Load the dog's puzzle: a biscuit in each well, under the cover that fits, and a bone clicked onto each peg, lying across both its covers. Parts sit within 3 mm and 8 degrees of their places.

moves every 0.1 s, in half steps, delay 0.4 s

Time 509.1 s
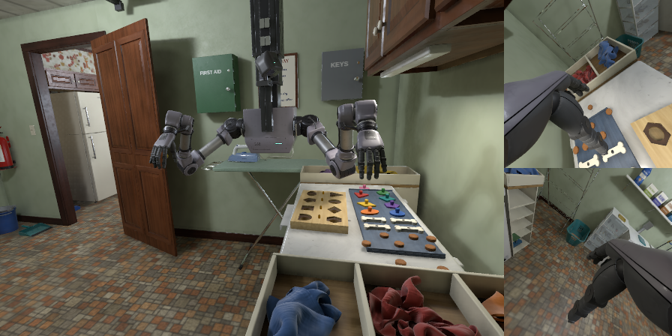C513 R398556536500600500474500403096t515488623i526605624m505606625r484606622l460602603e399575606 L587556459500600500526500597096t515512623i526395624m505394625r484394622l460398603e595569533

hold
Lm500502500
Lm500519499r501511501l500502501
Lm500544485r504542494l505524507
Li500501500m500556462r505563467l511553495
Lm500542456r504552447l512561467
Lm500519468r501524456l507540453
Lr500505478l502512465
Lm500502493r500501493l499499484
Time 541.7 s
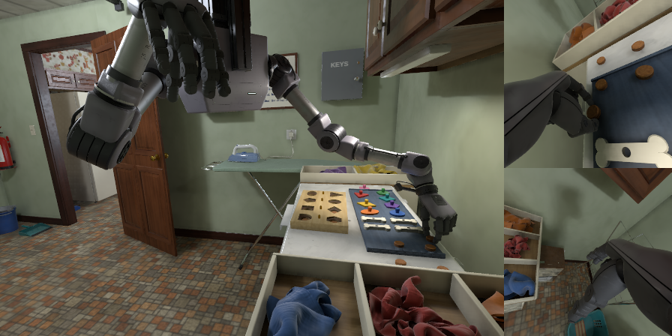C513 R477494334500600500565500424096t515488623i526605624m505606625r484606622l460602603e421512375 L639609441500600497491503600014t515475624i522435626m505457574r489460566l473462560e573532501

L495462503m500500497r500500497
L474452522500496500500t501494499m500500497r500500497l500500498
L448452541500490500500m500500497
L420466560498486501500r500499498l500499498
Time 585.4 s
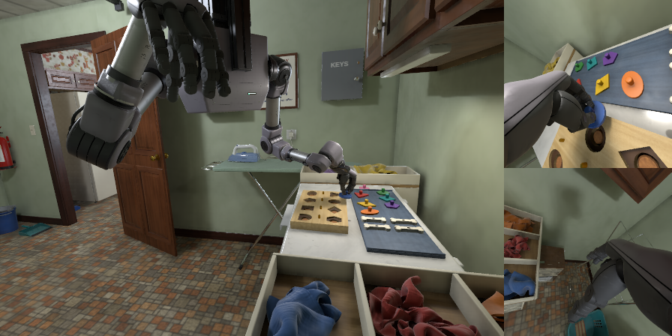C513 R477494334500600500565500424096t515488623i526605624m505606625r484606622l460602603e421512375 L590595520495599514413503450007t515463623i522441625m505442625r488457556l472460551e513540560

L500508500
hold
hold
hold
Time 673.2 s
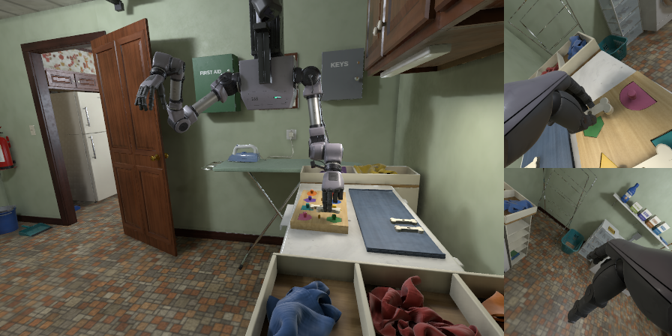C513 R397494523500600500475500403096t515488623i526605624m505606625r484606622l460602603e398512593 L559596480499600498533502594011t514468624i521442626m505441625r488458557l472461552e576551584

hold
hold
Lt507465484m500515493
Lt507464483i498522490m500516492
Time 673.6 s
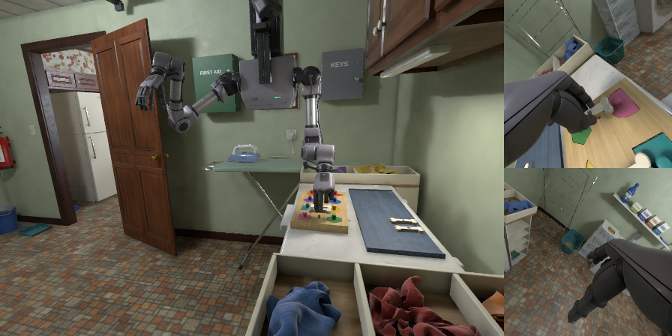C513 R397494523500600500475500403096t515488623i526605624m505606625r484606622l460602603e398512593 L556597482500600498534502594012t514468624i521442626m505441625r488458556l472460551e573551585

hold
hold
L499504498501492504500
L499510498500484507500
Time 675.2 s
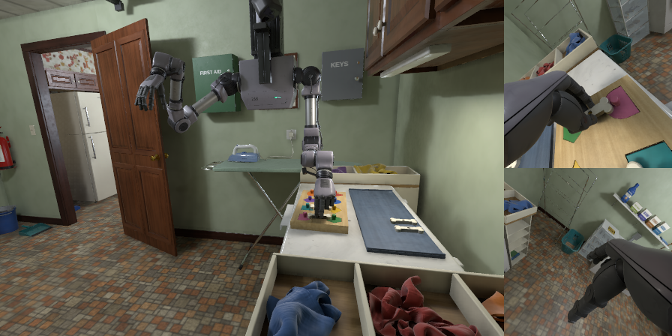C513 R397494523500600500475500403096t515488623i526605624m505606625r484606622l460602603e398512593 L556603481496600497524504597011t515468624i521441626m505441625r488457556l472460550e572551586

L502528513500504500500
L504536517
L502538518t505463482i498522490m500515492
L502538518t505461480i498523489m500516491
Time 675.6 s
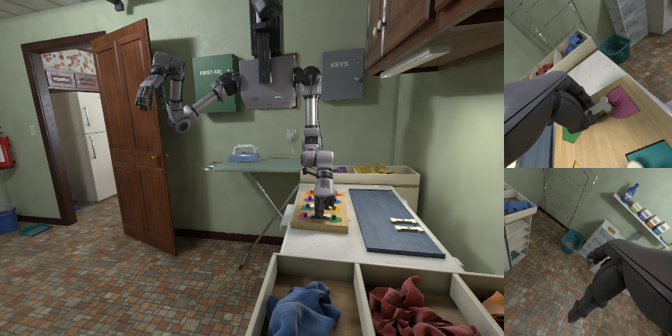C513 R397494523500600500475500403096t515488623i526605624m505606625r484606622l460602603e398512593 L556603481495600496527505596011t515468624i521441626m505441624r488457556l472460550e573551586

L502538518t505460479i498524489m500517491
L501534516
L501518509
L499502503
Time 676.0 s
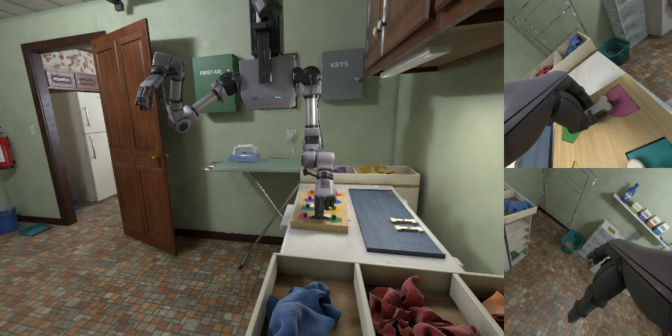C513 R397494522500600500475500403096t515488623i526605624m505606625r484606622l460602603e398512593 L556604481495600495527506596011t515467624i521441626m505441624r488457556l472460550e573551587

L500496500
L499492498
hold
hold
L499496498t504469486i498519492m500514493
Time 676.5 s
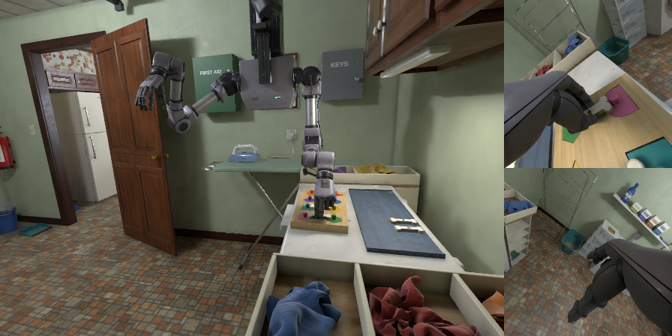C513 R397494523500600500475500403096t515488623i526605624m505606625r484606622l460602603e398513593 L556603481495600497527505596011t515467624i521441626m505441624r488457556l472460550e573551586

L499500498500502500500t501489497i499507498m500505498
Lt500501500i500499500m500499500
hold
Li500499500m500499500
Lt500499500i500499500m500499500
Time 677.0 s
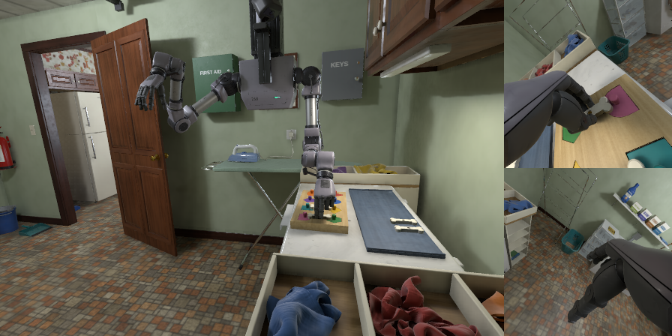C513 R397494523500600500475500403096t515488623i526605624m505606625r484606622l460602603e398512593 L556603481495600497528504596012t515468624i522441626m505440624r488457556l472460550e573551586

L500498500t500501500i500497500m500497500
L502494499t500505499i501492499m500493500r500501503l500501503
L509480499t501508499i501490499m500490500r500501505l501502505
L523468499r500501505l501503506
L564472496t500503501i500496500m500496501r500501505l500502506
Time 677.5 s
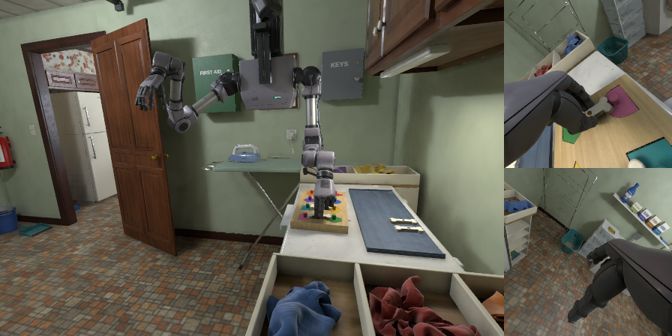C513 R397494523500600500475500403096t515488623i526605624m505606625r484606622l460602603e398512593 L555603481495600497528504596017t514471625i522438626m505438625r488457556l472460550e573551586

L604482491502498499500m500500501r500501504
L628490490502498496500r500502504
L630496491i500501500l500500501
L635500490502500499500l500500501
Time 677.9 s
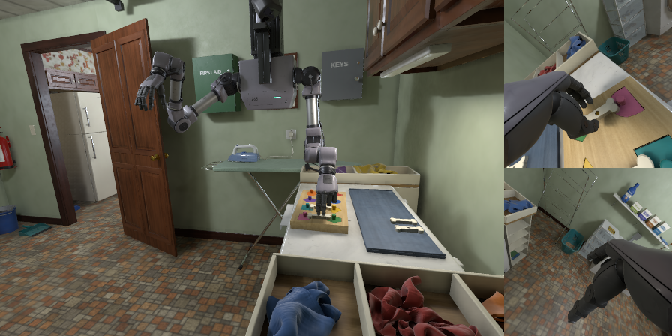C513 R397494523500600500475500403096t515488623i526605624m505606625r484606622l460602603e398512593 L562597481495600497528504596034t515478624i523429625m505429625r488458562l473463557e580551585

L638500491502498499500r500500501
L632500490501498497500
L633502491
L630508491501500497500
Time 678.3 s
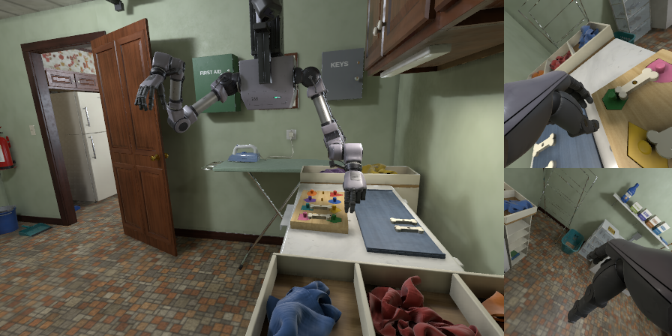C513 R397494523500600500475500403096t515488623i526605624m505606625r484606622l460602603e398512593 L591596478497600498527502596033t515477625i523429626m505429626r489460565l473463559e608543583

L619518491502498496500
L588532492
L550542496
L519538500
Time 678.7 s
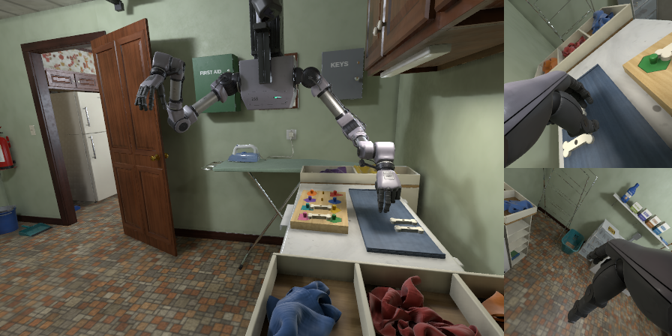C513 R397494523500600500475500403096t515488623i526605624m505606625r484606622l460602603e398512593 L620597476499600499527501596033t515477625i523429626m505430626r489460566l473463560e627530579

L504522499
L500508500
hold
hold
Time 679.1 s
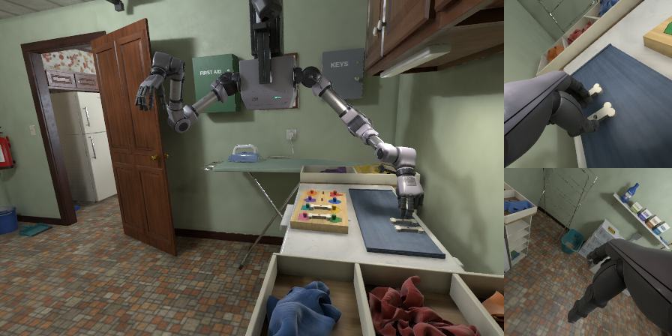C513 R397494523500600500475500403096t515488623i526605624m505606625r484606622l460602603e398512593 L634604475499600500526500597033t515477625i523429626m505430626r489460566l473463560e627528573

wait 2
L500508500500502500500
L500516500500504500500
L500518500
L500516500
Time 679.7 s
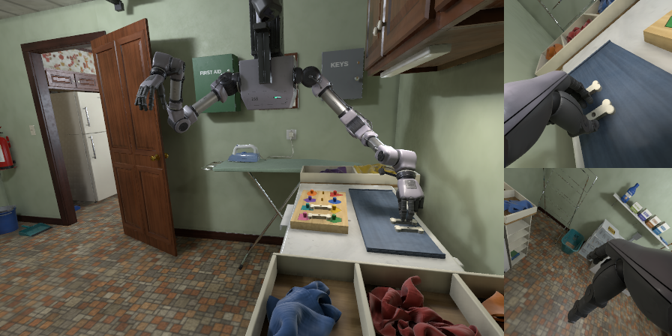C513 R397494523500600500475500403096t515488623i526605624m505606625r484606622l460602603e398512593 L634605475500600500526500597033t515477625i523429626m505430626r489460566l473463560e626529573

L500514500
L500508500
hold
hold
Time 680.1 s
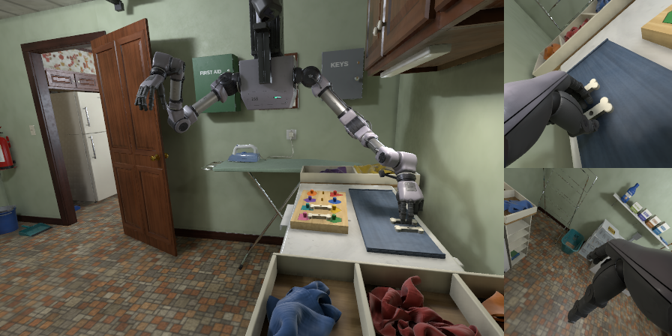C513 R397494523500600500475500403096t515488623i526605624m505606625r484606622l460602603e398512593 L634609475500600500527500596033t515477625i523429626m505430626r489460566l473463560e624530571

L499500503t500495500i500504500m500504500
L499496503t500493500i499506500m500506500
L500496500500500500500
Lt500494500i499506500m500506500
Lt500494500i499506500m500506500
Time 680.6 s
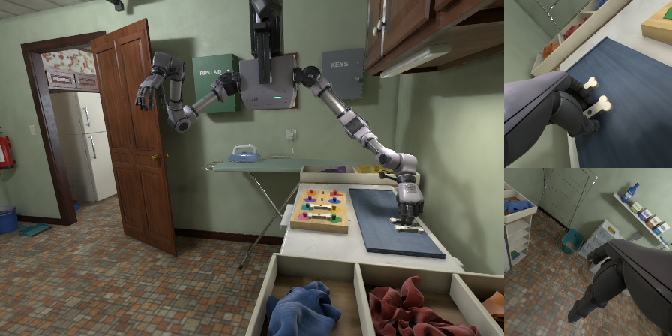C513 R397494523500600500475500403096t515488623i526605624m505606625r484606622l460602603e398512593 L634610475500600500527500596033t515478625i523429626m505430626r489460566l473463560e624530571

Lt500494500i499506500m500506500
Lt500499499
Lt501483494i499508497m500507496r500500499l500500499
Lt504468486i499515494m500513493r500500497l500500497
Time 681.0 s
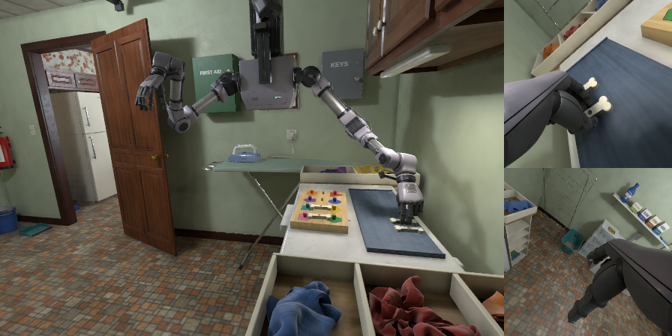C513 R397494523500600500475500403096t515488623i526605624m505606625r484606622l460602603e398512593 L634609475500600500527500596018t515470625i522437626m505437626r489460566l473463560e624530571

L500496500t506458478i498520491m500518489
L500480500i498520491r500500497
L496462505i498521490m500519489r500500497l500500498
L475446521m500519490l500500498
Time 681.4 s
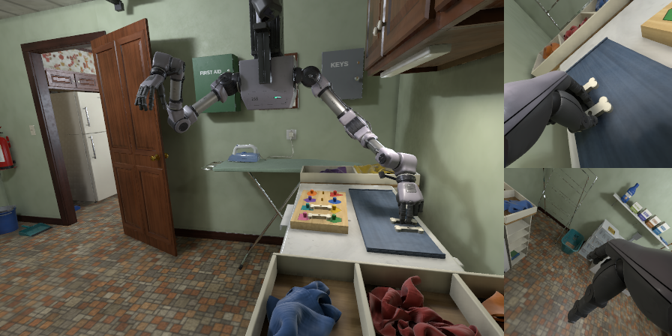C513 R397494523500600500475500403096t515488623i526605624m505606625r484606622l460602603e398512593 L634609475500600500527500596013t515468625i522440626m505440625r489460566l473463559e624530571

L449440543500502500500r500500497l500500498
L425460564500504500500r500500497l500500498
L408482575498504501500
L402496581t506461480r500499497l500499498
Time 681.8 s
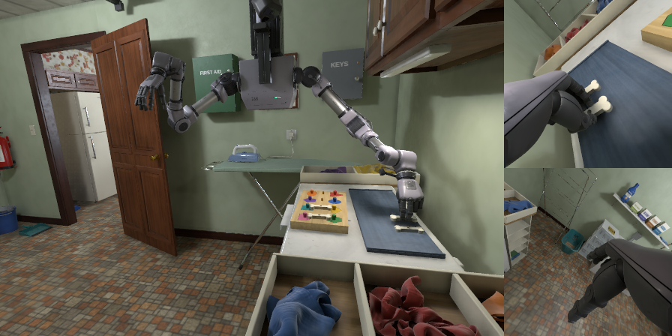C513 R397494523500600500475500403096t515488623i526605624m505606625r484606622l460602603e398512593 L633603476500600500527500596011t515466624i522440625m505440625r489460562l473463556e630527576

L404500580499502503500
L406500579499504503500
L406500579r500499499l500499499
L404502580500504500500
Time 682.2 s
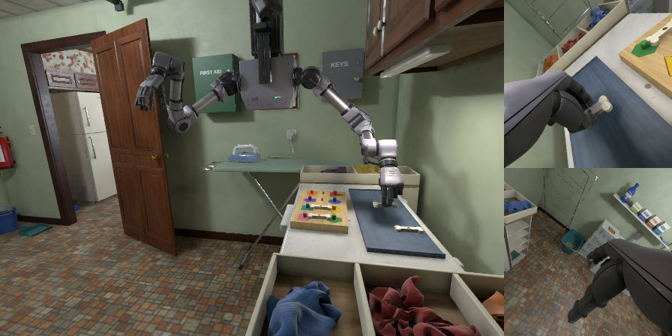C513 R397494523500600500475500403096t515488623i526605624m505606625r484606622l460602603e398512593 L616596490501600499529501596011t515466624i522440625m505440625r489460558l473463554e634525593

L404502580498504501500
L410500574r500499499l500499499
L416500569500502500500
L433502554
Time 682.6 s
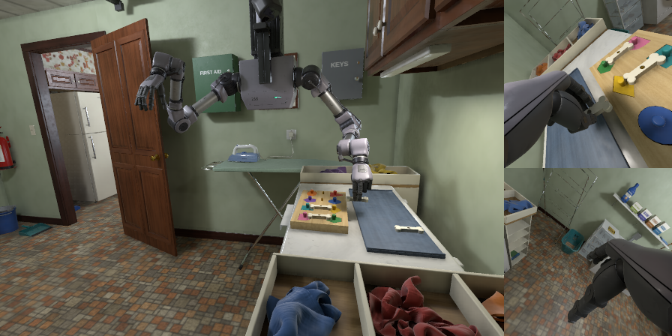C513 R397494523500600500475500403096t515488623i526605624m505606625r484606622l460602603e398512593 L595595508500600498531502595011t515466624i522440625m505440625r488458556l473461552e622533611

L455504537501502502500
L475506521
L493508507
L498506501
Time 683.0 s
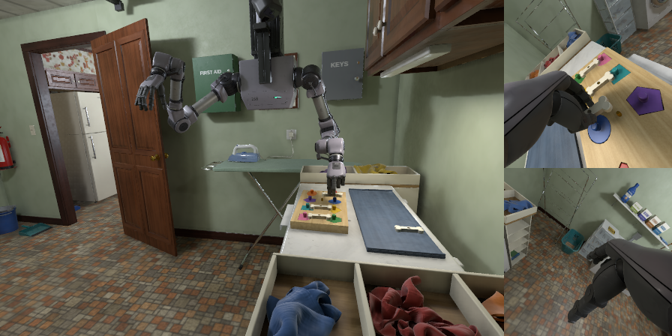C513 R397494523500600500475500403096t515488623i526605624m505606625r484606622l460602603e398512593 L576596524500600497533503594011t515466624i522440625m505440625r488457555l472460551e597540628

hold
hold
hold
hold
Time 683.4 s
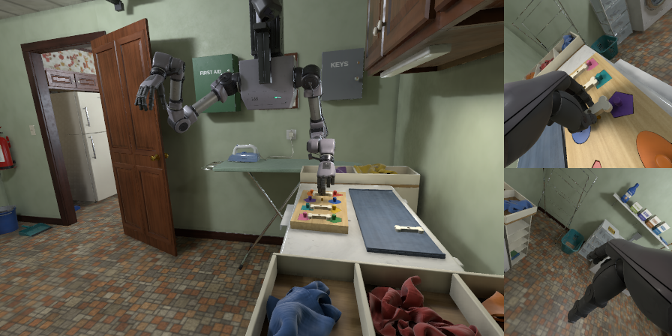C513 R397494523500600500475500403096t515488623i526605624m505606625r484606622l460602603e398512593 L571597528500600497533503594011t515466624i522440625m505440625r488457555l472460551e592540631

L500504500499498503500
L500510500499496503500
L501514502499496503500
L498514501
L500516500
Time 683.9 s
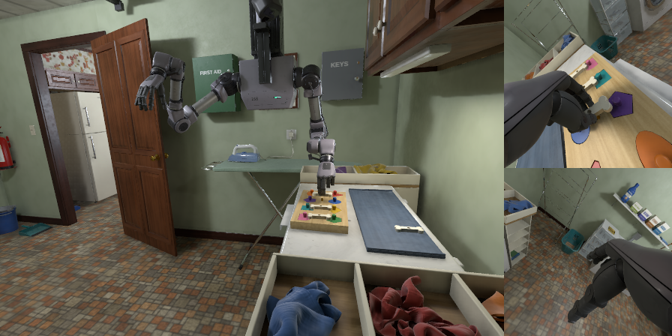C513 R397494523500600500475500403096t515488623i526605624m505606625r484606622l460602603e398512593 L571597528499600497533503594011t515466624i522440625m505440625r488457555l472460551e592540631

L500518500
L500514500
L500510500
hold
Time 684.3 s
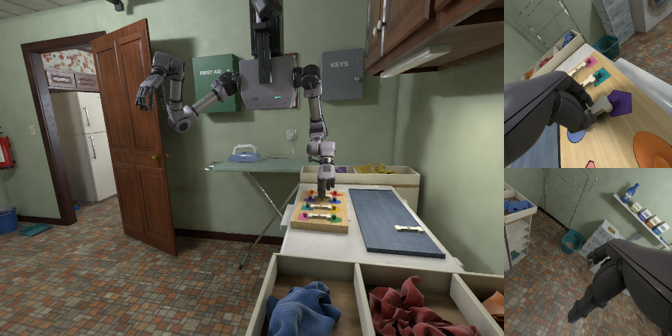C513 R397494523500600500475500403096t515488623i526605624m505606625r484606622l460602603e398512593 L571601528497600497531504595011t515466624i522440625m505440625r488457555l472460551e591540631

hold
hold
L501508504
L502516506
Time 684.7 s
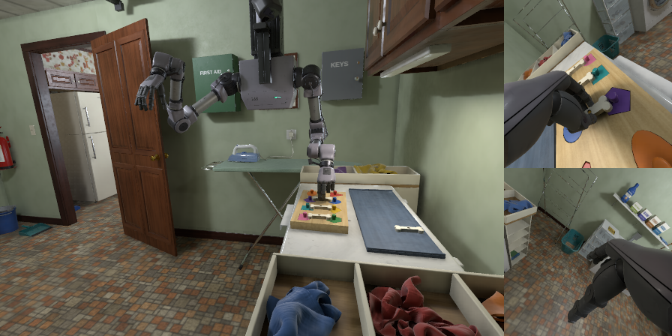C513 R397494523500600500475500403096t515488623i526605624m505606625r484606622l460602603e398512593 L571603528497600497531504595011t515466624i522440625m505440625r488457555l472460551e591540631

L502524511
L503530512
L502532513
L502532513
hold
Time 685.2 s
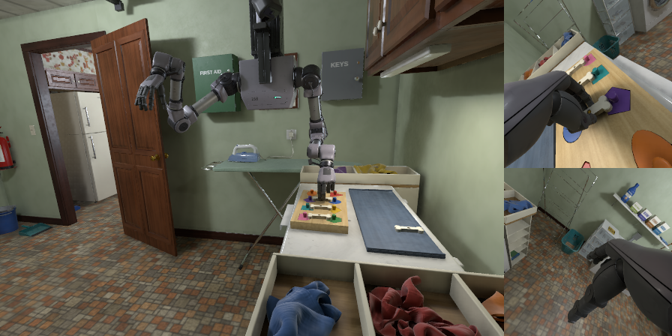C513 R397494523500600500475500403096t515488623i526605624m505606625r484606622l460602603e398512593 L571603528497600496531505595011t515466624i522440625m505440625r488457555l472460551e591540631

L503528512
L503516508
L499504503
L500498500
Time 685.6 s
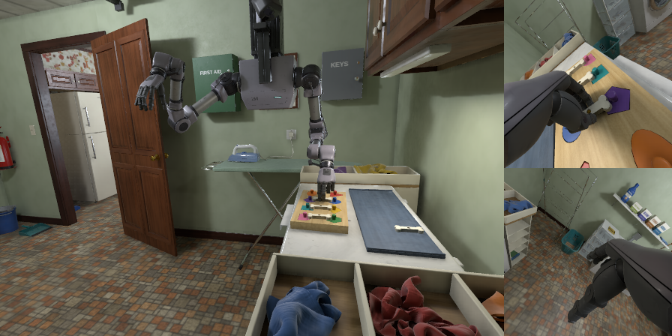C513 R397494523500600500475500403096t515488623i526605624m505606625r484606622l460602603e398512593 L571604528497600495531505595011t515466624i522439625m505440625r488457555l472460551e591540632

L500494500
hold
hold
L500498500t504470487i499517494m500516493
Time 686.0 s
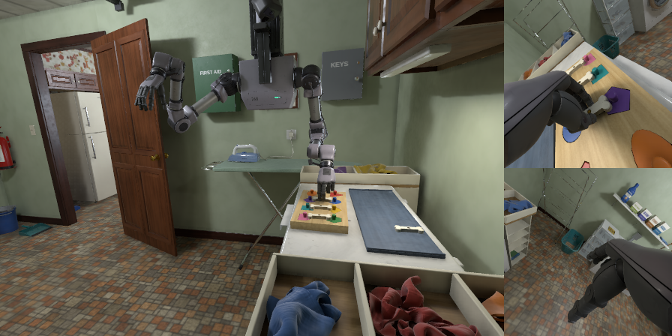C513 R397494523500600500475500403096t515488623i526605624m505606625r484606622l460602603e398512593 L571603528497600497531504595011t515466624i522439625m505439625r488457555l472460551e591540631

L500500500t501489497i500506499m500506498
Lt500501500i500499500m500499500
hold
Li500499499
Lt500500499i500499500m500499500
L500498500t500502500i500497500m500497500
L502494499t500507500i501493500m500493500r500501503l500501502
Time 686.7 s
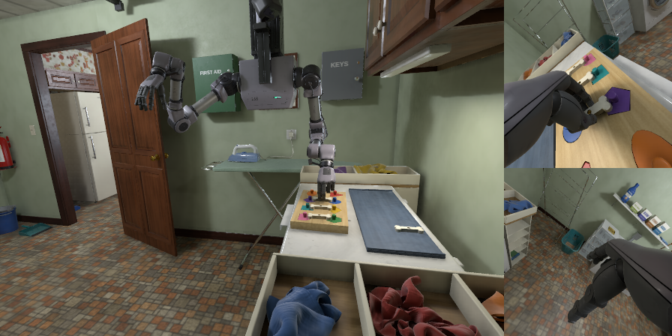C513 R397494523500600500475500403096t515488623i526605624m505606625r484606622l460602603e398512593 L571603528497600497531504595015t515468624i522438626m505438626r488457555l472460551e591540631

L506480494t500510500i501492499m500491499r500501505l500502505
L513468484t500507500i501495500m500494500r500501505l501502506
L539470453m500498500r500501505l500501505
L565478421502498499500r500501505l500500504
L582488403r500501505
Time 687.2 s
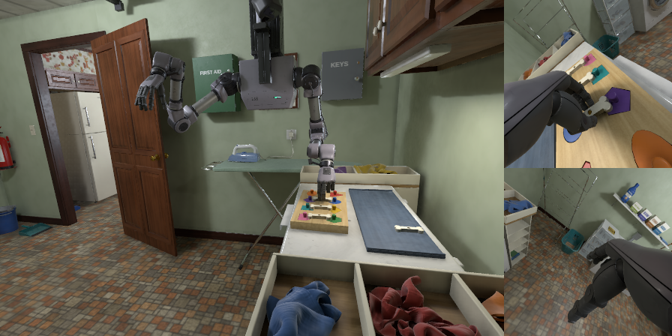C513 R397494523500600500475500403096t515488623i526605624m505606625r484606622l460602603e398512593 L571602528497600497531504595024t515472624i522432625m505433626r488458557l472461552e592540631

L584496402502498499500
L585498401
L584500402499496498500
L582500403501496497500
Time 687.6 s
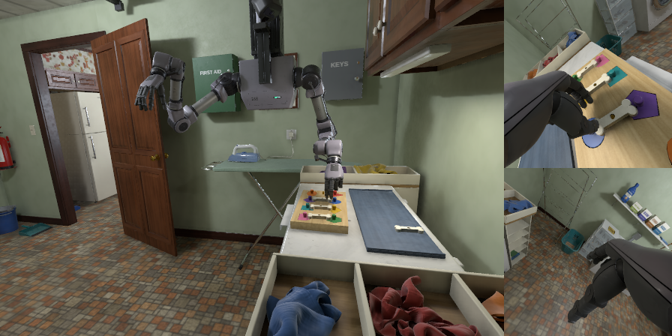C513 R397494523500600500475500403096t515488623i526605624m505606625r484606622l460602603e398512593 L582596515498600498530503595033t515477624i523429625m505429625r489459563l473462558e612538615

L582500403
L584500402499498498500
L584500402501496497500
L580508404
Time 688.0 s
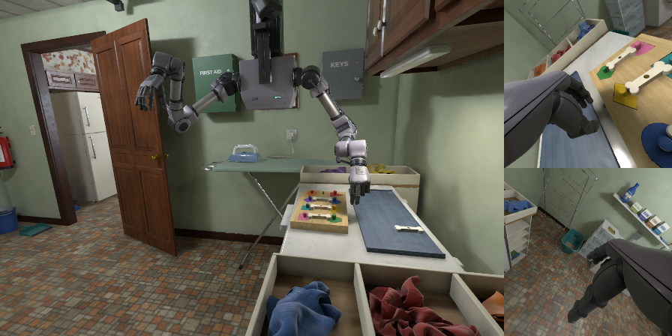C513 R397494523500600500475500403096t515488623i526605624m505606625r484606622l460602603e398512593 L601596493498600499529502596033t515477624i523429625m505429625r489460566l473462559e624534593

L578518408
L555534435
L527544465501498497500
L509538489
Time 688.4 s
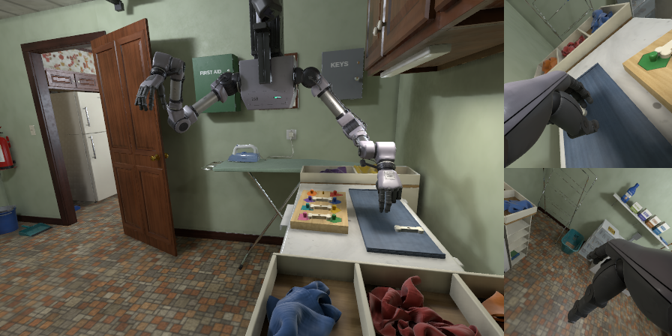C513 R397494523500600500475500403096t515488623i526605624m505606625r484606622l460602603e398512593 L619596471499600500527500596033t515477624i523429625m505429625r489460566l473462559e623531571

L499522498
L498512501
hold
hold
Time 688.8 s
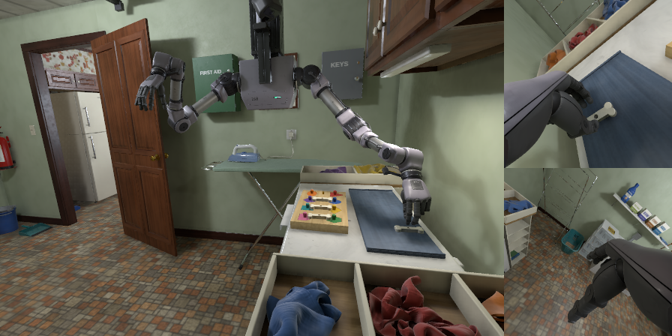C513 R397494523500600500475500403096t515488623i526605624m505606625r484606622l460602603e398512593 L630604459499600500526500597033t515477624i523429625m505429625r489460566l473462559e615529555

hold
hold
L501508502500502500500
L501514502500504500500
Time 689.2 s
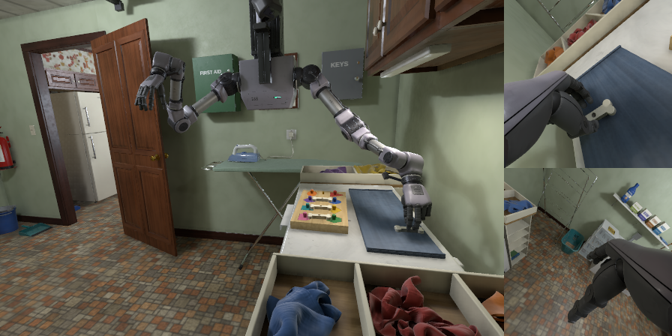C513 R397494523500600500475500403096t515488623i526605624m505606625r484606622l460602603e398512593 L630605459500600500526500597033t515477624i523429625m505429625r489460566l473462559e614530554

L498516501
L500518500
L500514500
L500508500
hold
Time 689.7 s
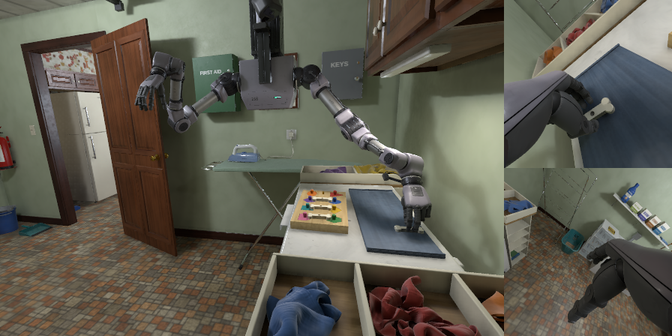C513 R397494523500600500475500403096t515488623i526605624m505606625r484606622l460602603e398512593 L630608459500600500527500596033t515477624i523429625m505429625r489460566l473462559e613530553

hold
L500500500t500499500i500502500m500502500
L500496500t500496500i500505500m500505500
hold
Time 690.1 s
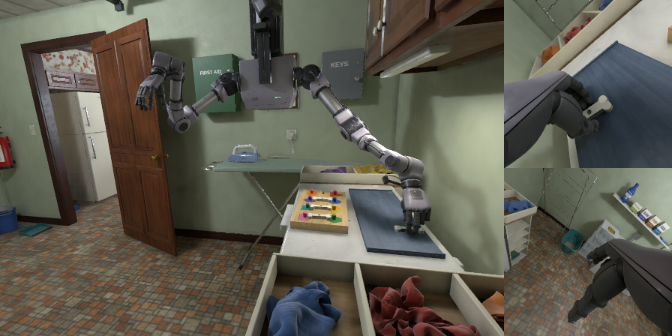C513 R397494523500600500475500403096t515488623i526605624m505606625r484606622l460602603e398512593 L630610459500600500528500596033t515477624i523429625m505430625r489460566l473462559e612529551

L501498502t500496500i500505500m500505500
Lt500497500i500505500m500505500
Lt500497500i500505500m500505500
Lt500497500i500505500m500505500
Lt500496500i500505500m500505500
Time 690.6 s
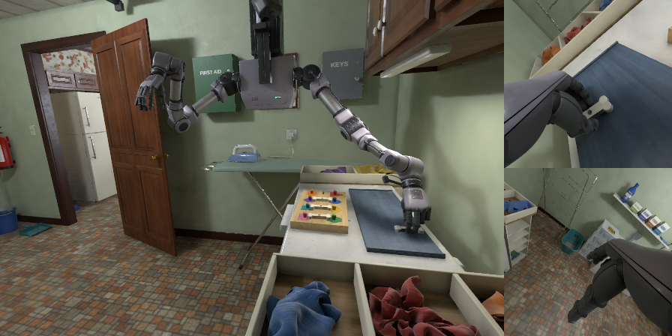C513 R397494523500600500475500403096t515488623i526605624m505606625r484606622l460602603e398512593 L630609459500600500528500596025t515474624i522434625m505434625r489460566l473462559e612529552

Lt500496500i500505500m500505500
L500496500t501493498i500504498m500503498
L498478501t503477492i499510496m500510495r500500498l500500498
L497458507t505463483i499517492m500516490r500500497
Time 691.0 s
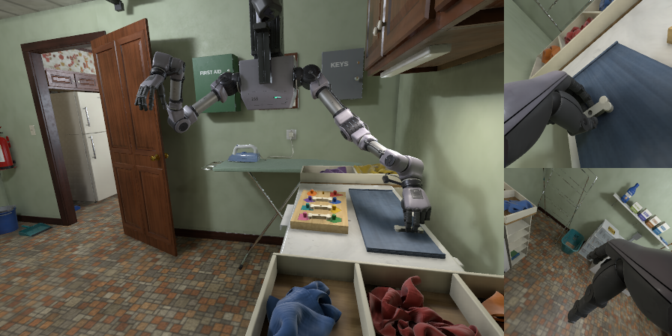C513 R397494523500600500475500403096t515488623i526605624m505606625r484606622l460602603e398512593 L630609459500600500528500596016t515471624i522439625m505440626r489460566l473462559e612529552

L485446532t505462481i498519491m500518490l500500497
L467442562498502501500t505462481i498521491m500519490r500500497
L450462591m500519490r500500497l500500498
L437482608l500500498
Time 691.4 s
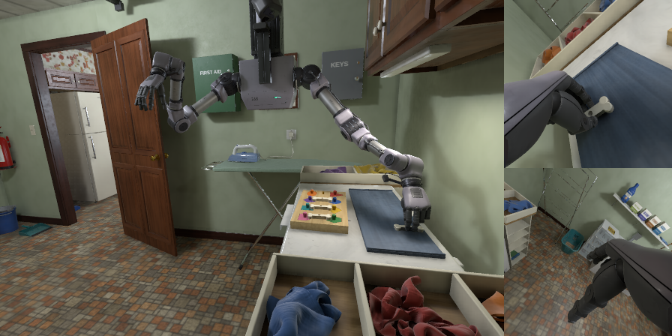C513 R397494523500600500475500403096t515488623i526605624m505606625r484606622l460602603e398512593 L629606459500600500527500596013t515469624i522441625m505442625r489460565l473462558e615530556

L433496616499504503500r500500497l500500498
L432500619
L434502618m500520489r500499497l500499498
L433502616499502503500
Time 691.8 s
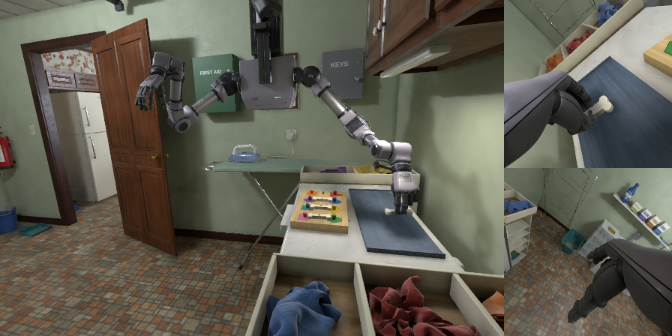C513 R397494523500600500475500403096t515488623i526605624m505606625r484606622l460602603e398512593 L622596474501600499528500596011t515468623i522441625m505441625r489460561l473462556e628529580

L435502617498504501500
L437502616r500499499l500499498
L434502618501502502500
L434502615501504502500
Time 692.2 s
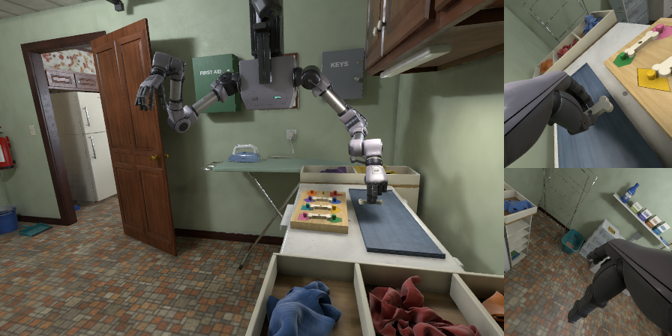C513 R397494523500600500475500403096t515488623i526605624m505606625r484606622l460602603e398512593 L607595500500600499530501595011t515468623i522441625m505441625r488459558l473461553e633525603

L436502614
L438502613498502501500
L449502593
L464502565501502502500
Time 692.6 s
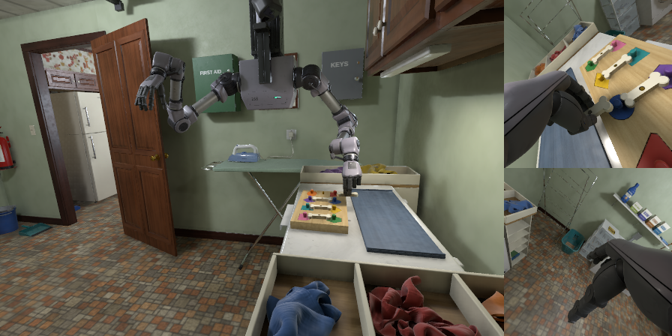C513 R397494523500600500475500403096t515488623i526605624m505606625r484606622l460602603e398512593 L593596526500600498532502595011t515468623i522441625m505442625r488458557l472460551e624525627

L479504538
L491508515
L499508503
hold
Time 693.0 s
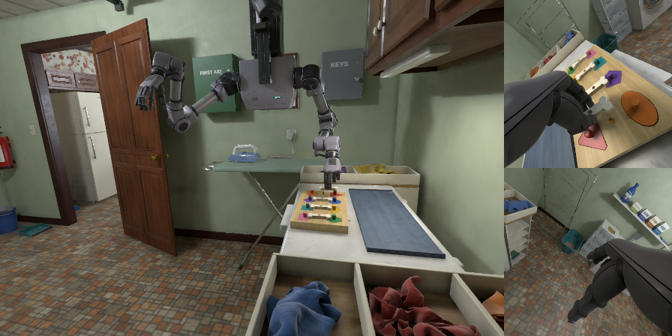C513 R397494523500600500475500403096t515488623i526605624m505606625r484606622l460602603e398512593 L581596548500600496533503594011t515468623i522441625m505442625r488458556l472460551e603523649

hold
hold
hold
L499504498499500503500
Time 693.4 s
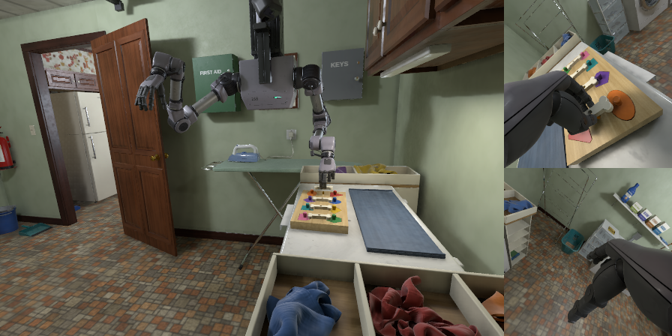C513 R397494523500600500475500403096t515488623i526605624m505606625r484606622l460602603e398512593 L579597552499600497534503594011t515468623i522441625m505442625r488458556l472460551e601522650

L499508498499500506500
L500512500
L500514500501500502500
L499516498
L502518499
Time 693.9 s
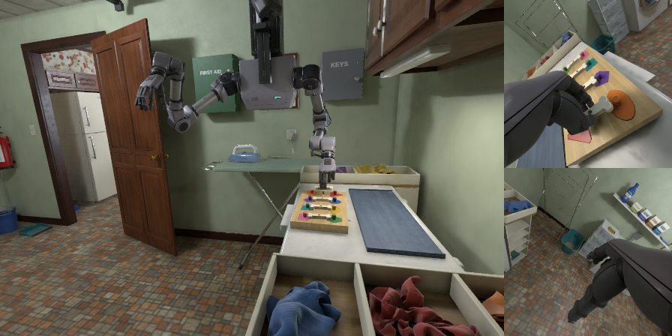C513 R397494523500600500475500403096t515488623i526605624m505606625r484606622l460602603e398512593 L579598551498600497534504594011t515468623i522441625m505442625r488458556l472460551e602522650

L501514502
L500508500
hold
hold
